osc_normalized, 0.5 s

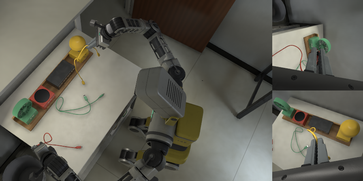R 508 -227 366, 58 22 -79, 35 -94 -1, 3. L 566 328 313, 70 -25 -67, 52 -45 72, 7. Base. Camera 214 473 1516, 0 -42 -91, -96 -27 12

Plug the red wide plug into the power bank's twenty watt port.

[-0.118, -0.344, -0.392, -0.039, 0.129, -0.102, 0.91, 0.000, 0.000, 0.000, 0.000, 0.000, 0.000, 1.00, 0.000, 0.000, 0.000]
